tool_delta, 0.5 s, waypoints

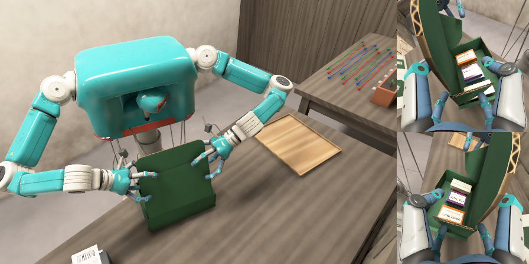R -179 695 528, 72 58 38, 21 35 -91, 87, tips 0 -50 123, 52 0 123, 0 50 123, -53 0 123. L -6 696 602, -77 57 -28, -54 -35 76, 86, tips 0 50 123, 51 0 123, 0 -50 123, -51 0 123. Base. Camera 1676, -1 67 74, 100 2 0

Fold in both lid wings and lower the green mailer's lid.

R463472520477507466501t500499500i497500500m500501500r503500500 L461527520522506534501t500500500i499500500m500499500r499500500 B500500500
